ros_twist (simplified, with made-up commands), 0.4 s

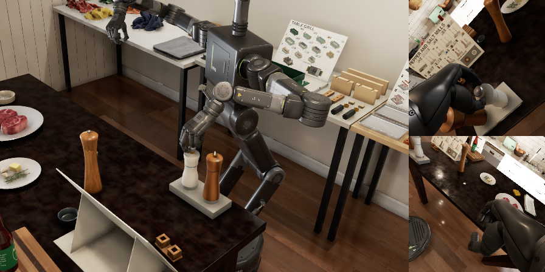R 371 -399 302, -16 19 -97, 76 64 0, 15, tips 17 26 107, 18 68 107, 6 44 74, -10 40 66, -21 39 60. L 356 376 202, 0 0 -100, -99 -15 0, 31, tips 15 -23 124, 24 -70 125, 6 -70 126, -10 -40 66, -22 -39 59. Base. Camera 941 1566 1056, -40 -76 -52, -90 43 7

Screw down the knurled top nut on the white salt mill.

right_twist: {linear: {x: 0.002, y: -0.001, z: -0.001}, angular: {x: 0.00, y: 0.00, z: 0.00}}
right_gripper: {position: 0.015}
right_thumb: {thumb_x: 0.000, thumb_y: 0.000, thumb_z: 0.000}
right_index: {index_x: 0.000, index_y: 0.000, index_z: 0.000}
right_middle: {middle_x: 0.000, middle_y: 0.000, middle_z: 0.000}
right_ring: {ring_x: 0.000, ring_y: 0.000, ring_z: 0.000}
right_little: {little_x: 0.000, little_y: 0.000, little_z: 0.000}
left_twist: {linear: {x: 0.003, y: 0.001, z: 0.001}, angular: {x: 0.00, y: 0.00, z: 0.21}}
left_gripper: {position: 0.029}
left_thumb: {thumb_x: 0.000, thumb_y: -0.005, thumb_z: 0.000}
left_index: {index_x: 0.000, index_y: 0.006, index_z: 0.000}
left_middle: {middle_x: 0.000, middle_y: 0.006, middle_z: 0.000}
left_ring: {ring_x: 0.000, ring_y: 0.000, ring_z: 0.000}
left_little: {little_x: 0.000, little_y: 0.000, little_z: 0.000}
cmd_vel: {linear: {x: 0.000, y: 0.000}, angular: {z: 0.000}}
